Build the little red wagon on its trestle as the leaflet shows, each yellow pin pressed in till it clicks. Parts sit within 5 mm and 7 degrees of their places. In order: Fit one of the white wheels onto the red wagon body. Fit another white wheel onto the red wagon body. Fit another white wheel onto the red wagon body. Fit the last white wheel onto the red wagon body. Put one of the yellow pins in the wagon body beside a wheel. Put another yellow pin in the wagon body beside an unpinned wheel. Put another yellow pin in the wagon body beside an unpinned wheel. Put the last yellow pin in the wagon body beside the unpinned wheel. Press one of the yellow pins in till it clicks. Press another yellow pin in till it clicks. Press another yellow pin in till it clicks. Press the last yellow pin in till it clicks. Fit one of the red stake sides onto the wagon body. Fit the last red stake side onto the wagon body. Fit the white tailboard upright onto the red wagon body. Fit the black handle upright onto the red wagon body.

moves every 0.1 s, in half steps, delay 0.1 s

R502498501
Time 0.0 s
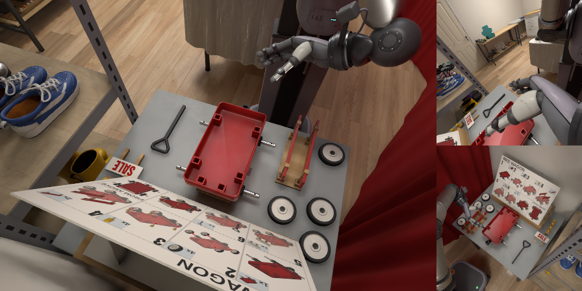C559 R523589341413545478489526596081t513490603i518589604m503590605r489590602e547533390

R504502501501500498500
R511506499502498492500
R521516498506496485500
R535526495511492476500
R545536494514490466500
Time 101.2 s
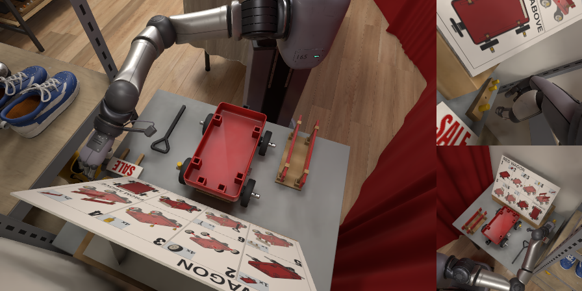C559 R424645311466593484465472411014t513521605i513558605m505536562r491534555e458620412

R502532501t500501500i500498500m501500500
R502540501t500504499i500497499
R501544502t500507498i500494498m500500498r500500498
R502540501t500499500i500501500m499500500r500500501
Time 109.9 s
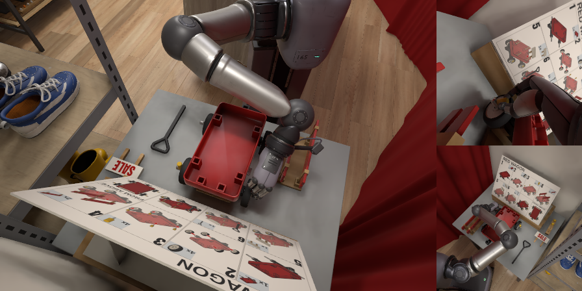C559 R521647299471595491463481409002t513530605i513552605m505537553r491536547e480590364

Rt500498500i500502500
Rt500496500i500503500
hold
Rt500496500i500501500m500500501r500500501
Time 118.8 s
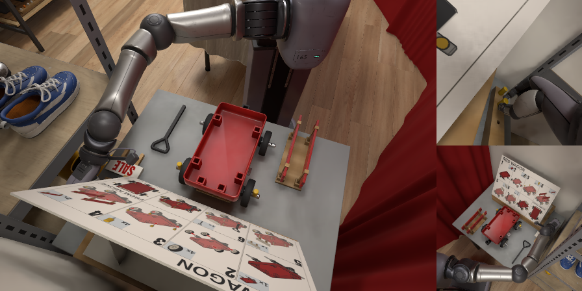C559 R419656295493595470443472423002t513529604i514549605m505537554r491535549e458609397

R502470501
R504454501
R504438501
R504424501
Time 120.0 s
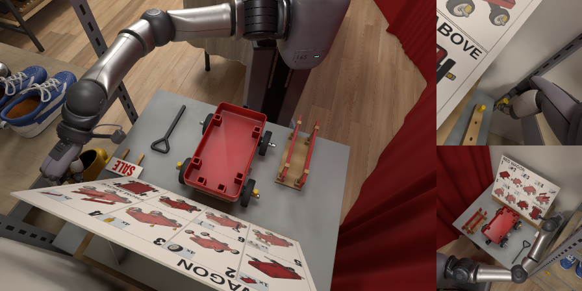C559 R419632295493595470443472423002t513529604i514549605m505538553r491536547e458606398

hold
B499501500
B495505500
B487513500
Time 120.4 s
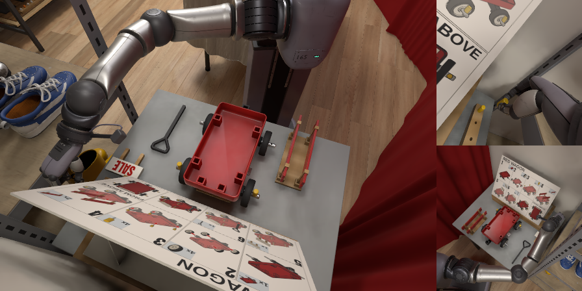C559 R419632295493595470443472423002t513529604i514549605m505538553r491537547e459606398

B477523500
B468532500
B462539500
B458543500
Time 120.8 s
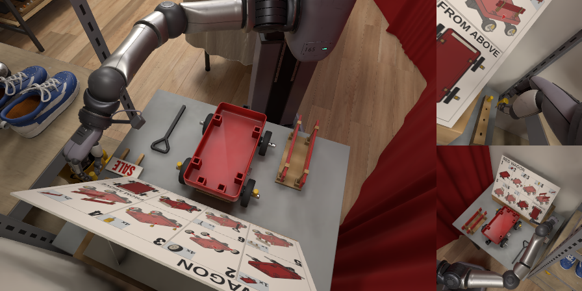C559 R430632307493595470443472423002t513529604i514549605m505538553r491537547e467607407

B456544500
B456544500
B459541500
B464536500
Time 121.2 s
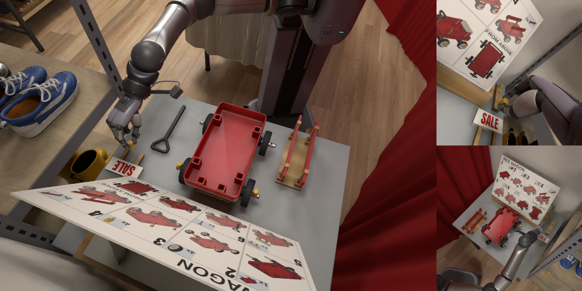C559 R448632327493595470443471423002t513529604i514549605m505538553r491537547e485606427

B471529500
B479521500
B489511500
hold
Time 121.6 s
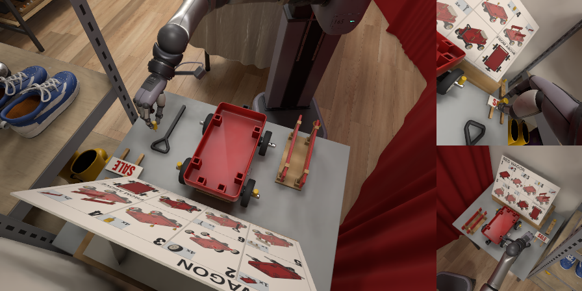C559 R459632340493595470443471423002t513529604i514549605m505538553r491537547e497606441

hold
hold
hold
hold
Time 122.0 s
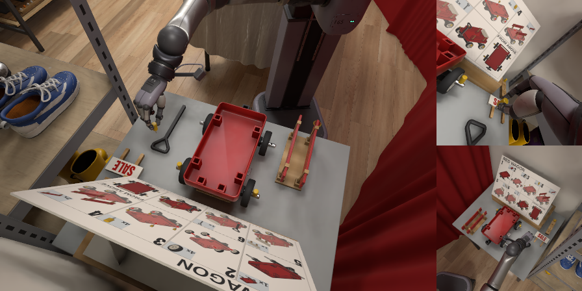C559 R458633339493595470443472423002t513529604i514549605m505538553r491537547e498606441

hold
hold
R513498506500498500500t503512496i501490497
R527496514502494501500
R551494525502488501500
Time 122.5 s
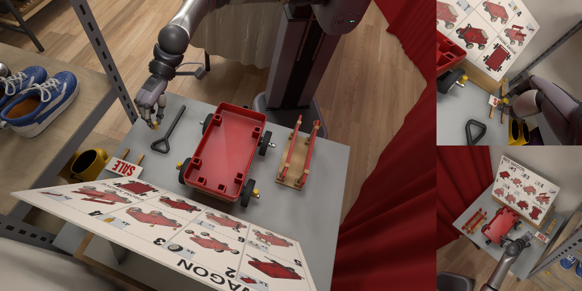C559 R459632339493595470443472423002t514529604i514550605m505538553r491537547e498607442

R571496536504482499500
R589494546504476499500
R600496551504474499500
R602498551504474499500
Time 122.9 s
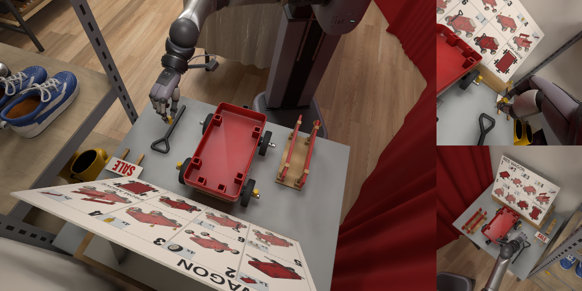C559 R469632344496596471450473418002t515529604i513550605m505538553r491537547e496613448

R595506547504476499500t500511496i502489496
R575520538504480499500
R553536527502486499500
R529546514502492499500
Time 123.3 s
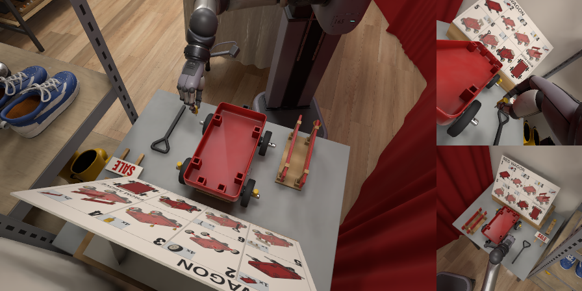C559 R485633352500596473462475411002t515529604i513550605m505538553r491537547e497621456

R515546506
R506538502
R502526501
R502514501
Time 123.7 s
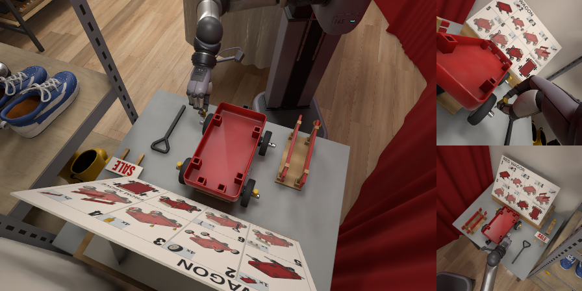C559 R488640354501596474465476410002t515529604i513550605m505538553r491537547e498625459

hold
Rt499512496
hold
hold
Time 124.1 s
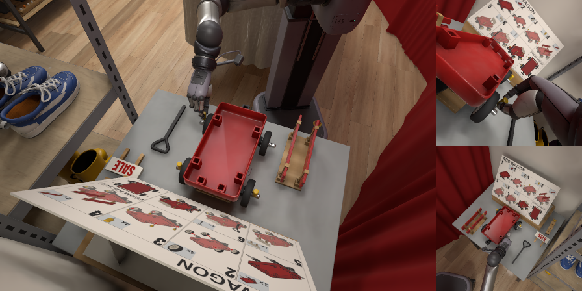C559 R488642354502596474465476410002t514529604i513550605m505538553r491537547e498625460

hold
hold
R501498498
hold
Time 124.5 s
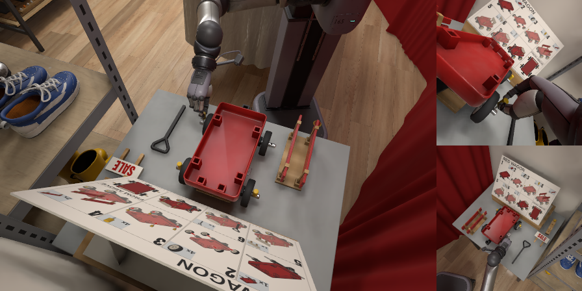C559 R488642354502596474465476410002t513529604i513550605m505538553r491537547e498625460

hold
hold
hold
R499502498505500497500
R499504496508500494500
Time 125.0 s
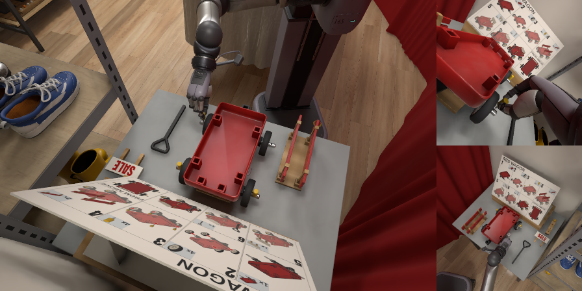C559 R488642354502596474465476410002t513529604i513550605m505538553r491537547e498625459

R499508496508500492500
R501510496
R501510498
R502512501
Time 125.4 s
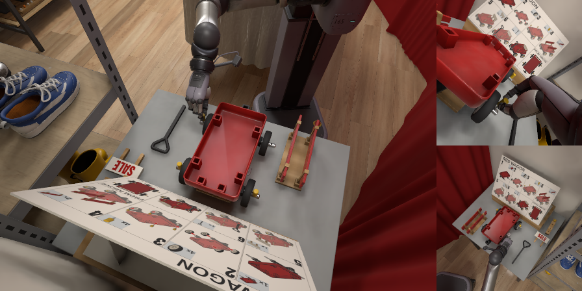C559 R488644354505597478464481409002t513529604i513550605m505538553r491537547e497623458

R502512501
R502514501
R502512499
R502510499
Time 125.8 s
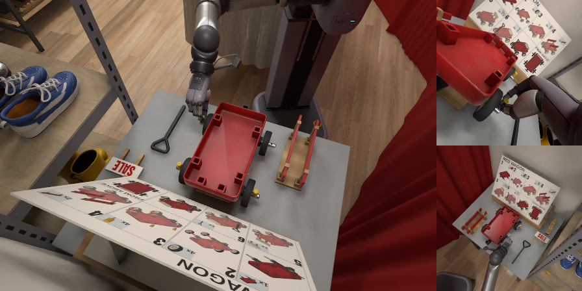C559 R488646354505597478464481409002t513529604i513550605m505538553r491537547e497624458

hold
hold
hold
Rt502511496
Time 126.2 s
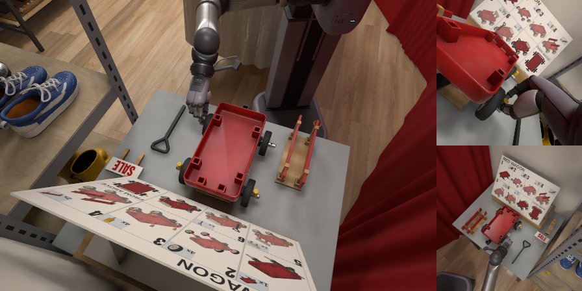C559 R488647354505597478464481409002t513529604i513550605m505538553r491537547e497624458

hold
Rt501507498i501493498
Rt500501500i500499500
Rt500499500i500501500
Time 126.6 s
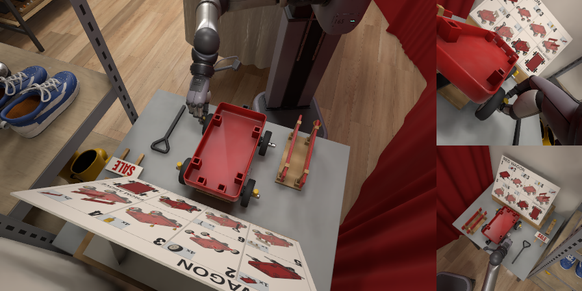C559 R488647354505597478464481409002t513529604i513549605m505538553r491537547e497624458

R500500500502500501500t500498500i500503500
Rt500497500i500504500
hold
hold
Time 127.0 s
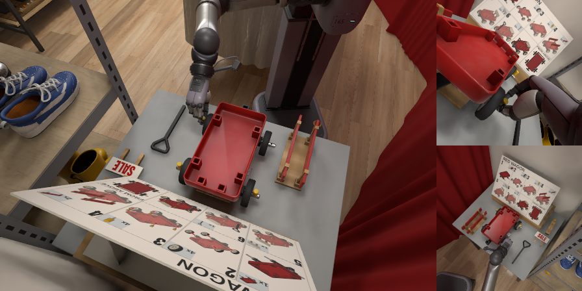C559 R488647354505598478464482409007t513526604i513552605m505538553r491537547e497624458

Rm500499504r500498503
R502496499t499497500i499503500m500498506r500497505
R502490499m500499506r500498506
R502482499m500500503r500499505
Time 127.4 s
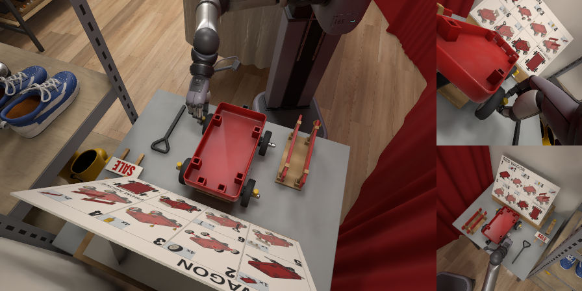C559 R488647354505598479464482408009t513524604i513555606m505536556r491535549e497623458

R502468501m500500502r500500504
R502454501t500499500m500500502
R502444501
R502440501m500500502
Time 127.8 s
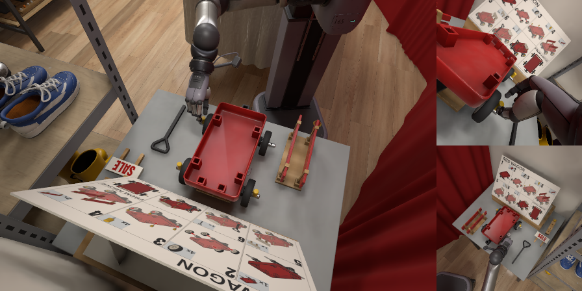C559 R488643354505598479464482408012t512522604i512557606m506536560r491534555e497623457

R502448501
R502460501
Rm500501501
hold
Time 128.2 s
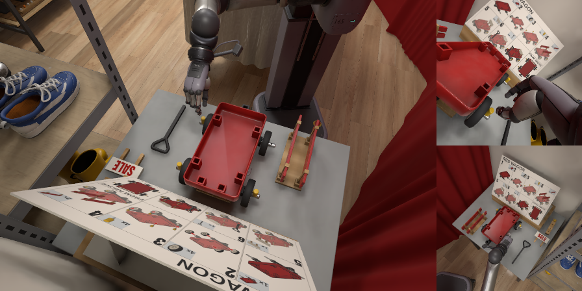C559 R488634354505598479464482408013t512521604i512557606m506536562r491534555e497620455

hold
hold
B501497500
B506488500
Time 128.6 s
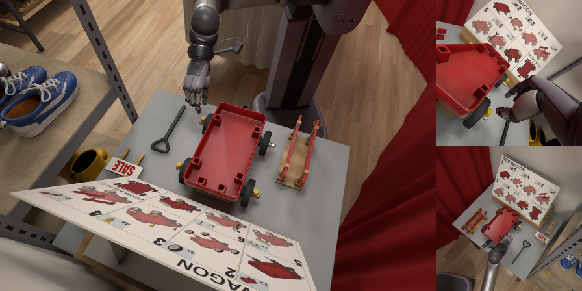C559 R488633354505598479464482408013t512521604i512557606m506537562r491534555e497620455

R501500498 B514475500
B521463500
B525455500
B526454500
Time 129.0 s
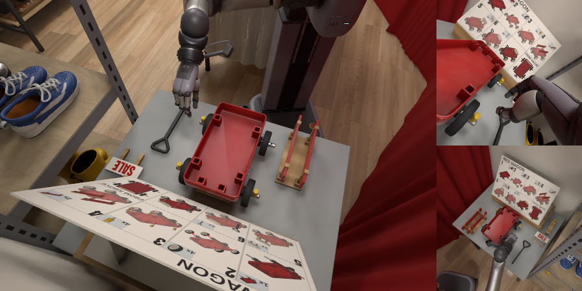C559 R479633348505598478464482409013t512521604i512557606m506537562r491534555e488620449

B523459501
B516470501
B508484500
hold
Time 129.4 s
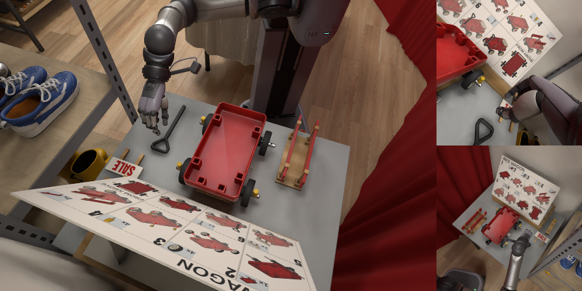C559 R461634336506598479464482408013t512521604i512557606m506537562r491534555e471620438

B500500500
hold
B501498500
B502496500
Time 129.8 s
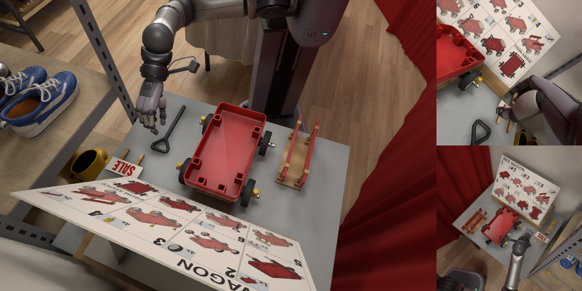C559 R461633336505598478464482408013t512521604i512557606m506537562r491534555e470620438

B503495500
B503495500
B503494500
B504494500
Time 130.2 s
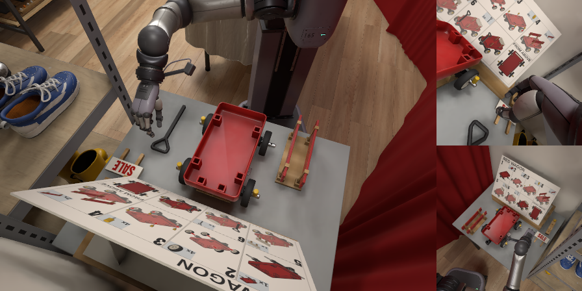C559 R459633335505598479464482408013t512521604i512557606m506537562r491534555e468620437

B504493500
B504493500
B504492500
B505492500
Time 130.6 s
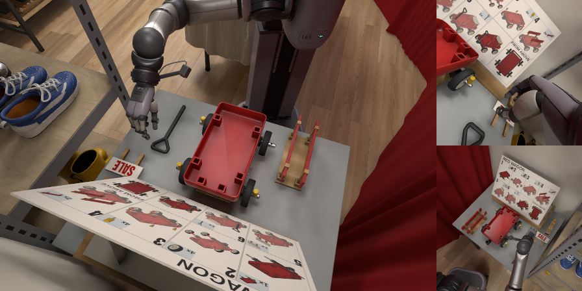C559 R457633334505598479464482408013t512521604i512557606m506537562r491534555e465620435

B505491500
B505491500
B505491500
B505490500
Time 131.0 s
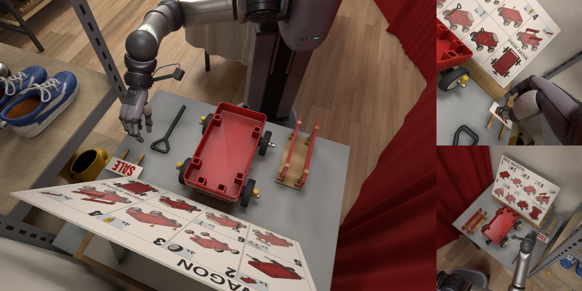C559 R453633331505598479464482408013t512521604i512557606m506537562r491534555e461620433

B505490500
B505490500
B505491500
B505491500
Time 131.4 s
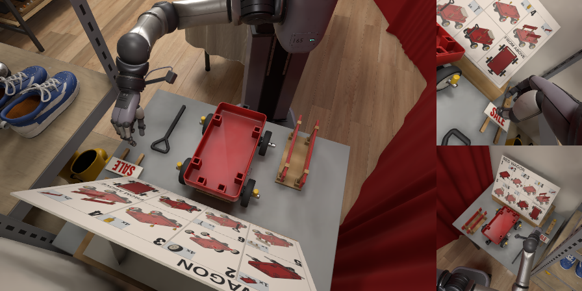C559 R448633329505598479464482408013t512521604i512557606m506537562r491534555e457620430

B505491500
B505491500
B505491500
B505492500
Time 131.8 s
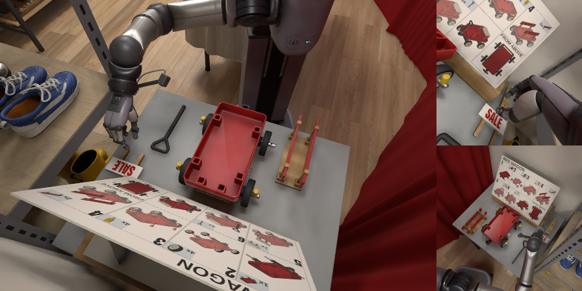C559 R445633326505598479464482408013t512521604i512557606m506537562r491534555e454620428

B504492500
B504493500
B503494500
B503494500
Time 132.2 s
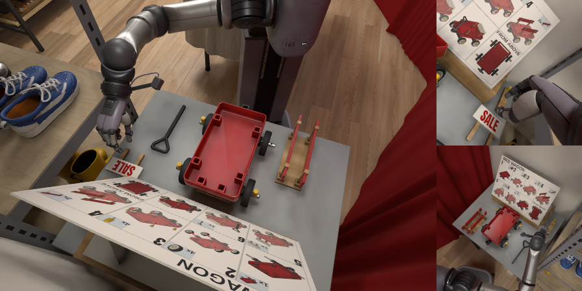C559 R441633324505598479464482408013t512521604i512557606m506537562r491534555e450620426

B503495500
B503495500
B502496500
B502497500
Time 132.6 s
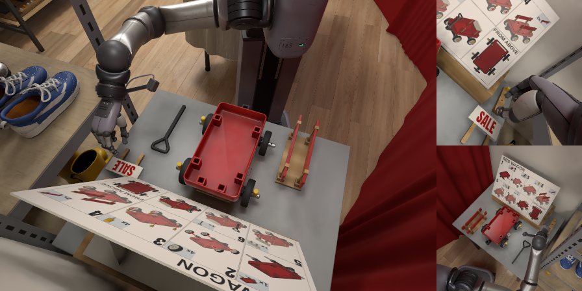C559 R439633323505598479464482408013t512521604i512557606m506537562r491534555e448620424

B501498500
hold
hold
hold
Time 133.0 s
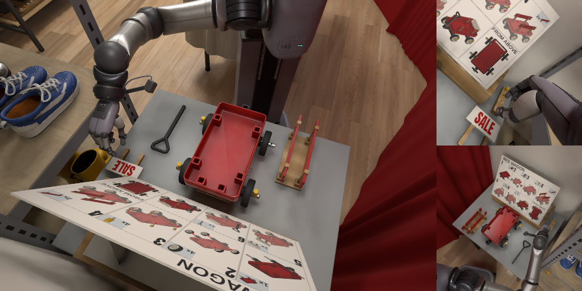C559 R438633322505598479464482408013t512521604i512557606m506537562r491534555e447620424

hold
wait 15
R507490498t500499500i500501500
R512480495
R519462491
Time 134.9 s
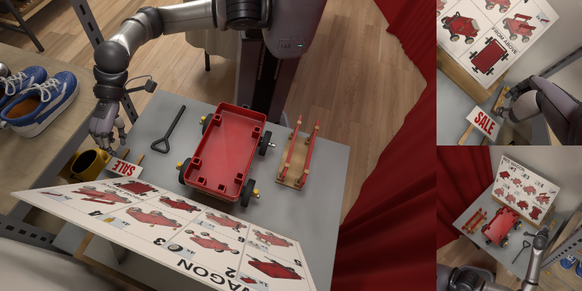C559 R438633322505598479464482408013t512521604i512558606m506537562r491534555e447620424

R524444488
R525424486
R523410486
R518396486
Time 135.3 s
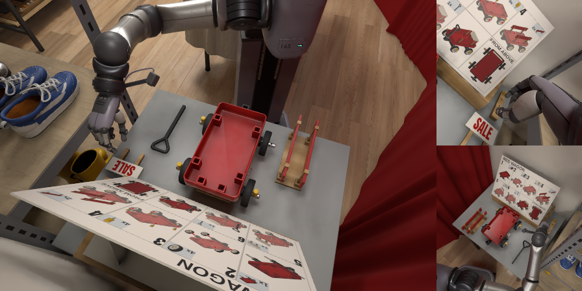C559 R442625320505598479464482408014t512521604i513558606m506537562r491534555e447616420

R513388489
R511386491
R508392494
R505414495
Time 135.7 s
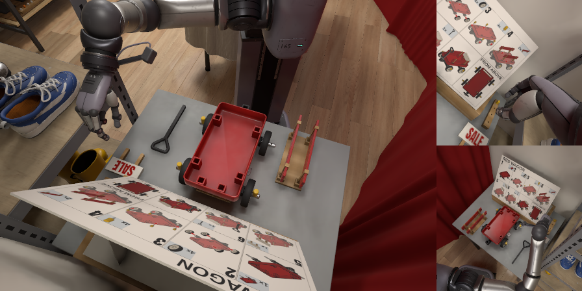C559 R444607318505598479464482408014t512521604i513558606m506537562r491534555e447606414

R505438497
R503466497
R502484499
hold
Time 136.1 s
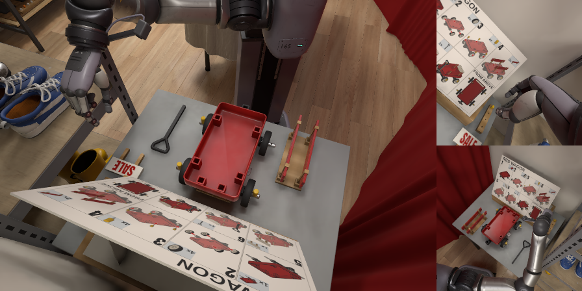C559 R444595318505598479464482408014t512521604i513558606m506537562r491534555e449599410

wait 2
R502498499
R496502491498504499500
R487508473494512500500
R474516453489522501500
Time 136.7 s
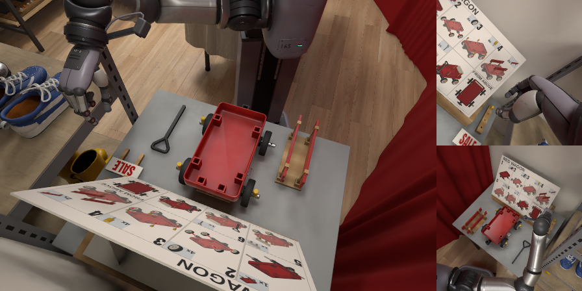C559 R444595317505598478464482408014t512521604i513558606m506537562r491534555e449599410

R461524433484530504500
R446530418477538508500e510480472
R432534408471540513500e514476473
R423534406464538519500e516474465
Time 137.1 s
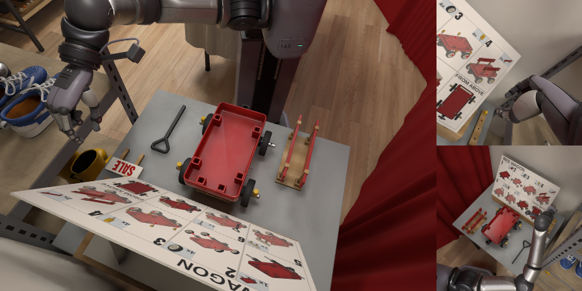C559 R438599307500596470450474417014t512521604i513558606m506537562r491534555e450597407

R418532406460530524500e520474460
R422530409456518529500e523474456
R432524417459504534500e527474456
R450522428465486536500e528476452
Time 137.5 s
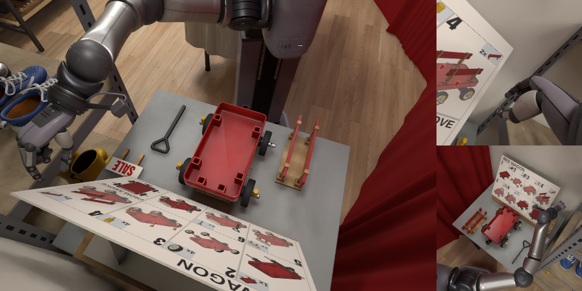C559 R424604290482586453441452435014t512520604i513558606m506537562r491534555e453592400

R469524439476472535500e530478452
R488532455491458531500e532480453
R504540472508452525500
R511548491524452517500e533484457
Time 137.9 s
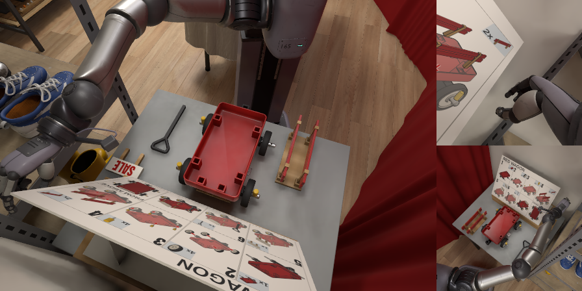C559 R416608278473573437460432439014t512520604i513558606m506537562r491534555e459588392

R514552508537456510500e532486459
R512554524548464505500e531488463
R507550535553476502500e528490466
R501540542552486500500e525492472
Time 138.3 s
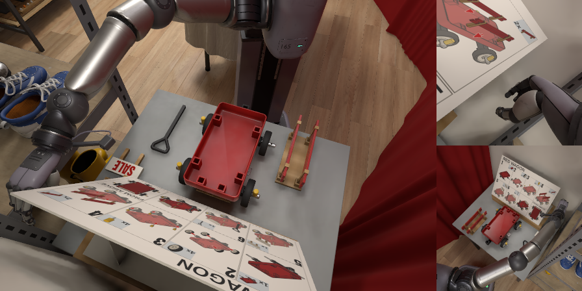C559 R418617278482581444484442420014t512520604i513558606m506537562r491534555e464585386

R496530543548494501500e521494477
R496520538537498500500e517496482
R496510528527500501500e511500489
R500504516e506500493
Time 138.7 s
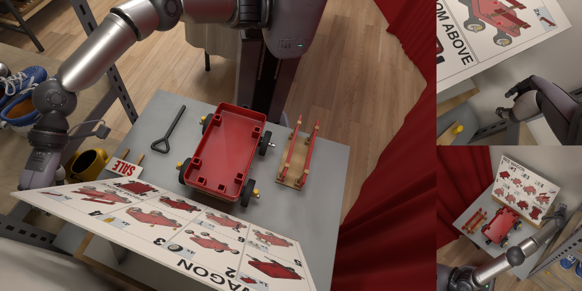C559 R418624285485593468490466406014t512520604i513558606m506537562r491534555e468584382

hold
hold
hold
hold
hold
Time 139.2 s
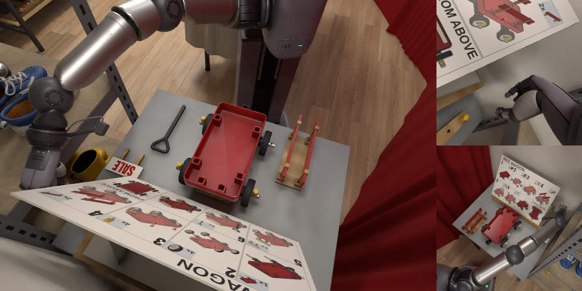C559 R417625288484595474490472404014t512520604i513558606m506537562r491534555e469584381

R503498503
hold
R503496505
hold
hold
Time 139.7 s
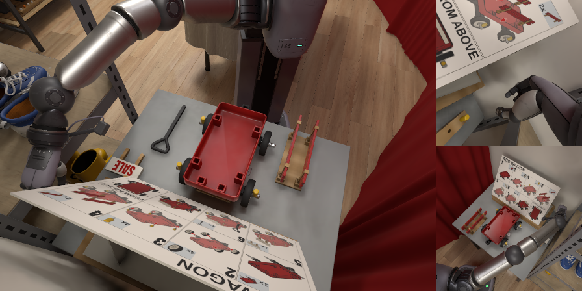C559 R417625288485595474490472404014t512520604i513558606m506537562r491534555e468583381

hold
R502508501
R502520501
R502544501
R502564501
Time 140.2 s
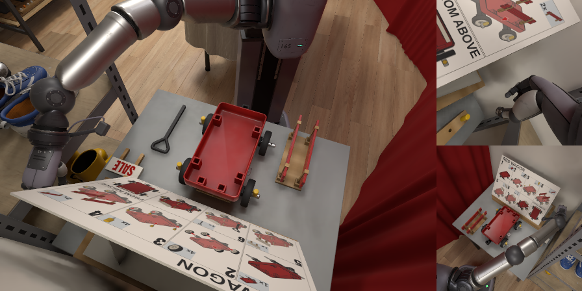C559 R417626288484595474490472405014t512520604i513558606m506537562r491534555e468583381

R504578501
R501578502
R503566503
R501546502
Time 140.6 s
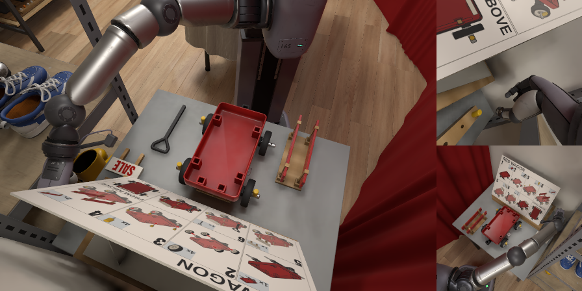C559 R417638288484595474490472404014t512520604i513558606m506537562r491534555e466588381

hold
hold
R504500501
hold
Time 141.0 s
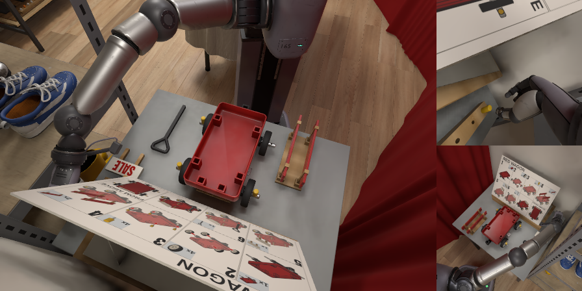C559 R417644288484595474490472405014t512520604i513558606m506537562r491534555e465590381

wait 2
R502506501
R500516500
R500530500
R499540502498502501500
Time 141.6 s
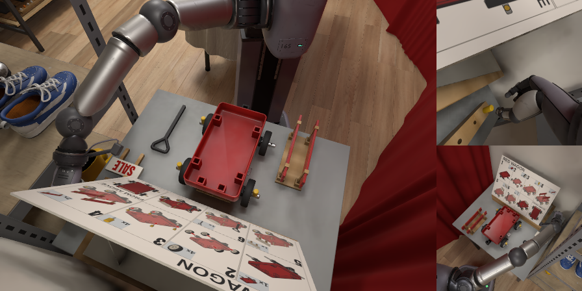C559 R417646288485595474490472405014t512520604i513558606m506537562r491534555e465591381

R499542502
R501540502
R502530501
R502522501
